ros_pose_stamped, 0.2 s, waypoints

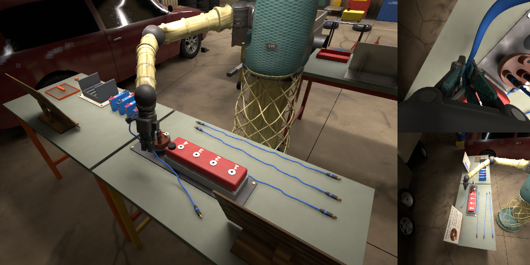R 921 -365 171, 21 -3 -98, -97 -14 -20, 5. Camera 1478 140 815, -71 -33 -63, -40 92 -4
pose: {position: {x: 0.9212, y: -0.3646, z: 0.1710}, orientation: {x: -0.749, y: 0.654, z: -0.087, w: 0.057}}
gripper: {position: 0.0054}

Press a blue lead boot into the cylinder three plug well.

pose: {position: {x: 0.9186, y: -0.3683, z: 0.1613}, orientation: {x: -0.746, y: 0.658, z: -0.083, w: 0.055}}
gripper: {position: 0.0002}
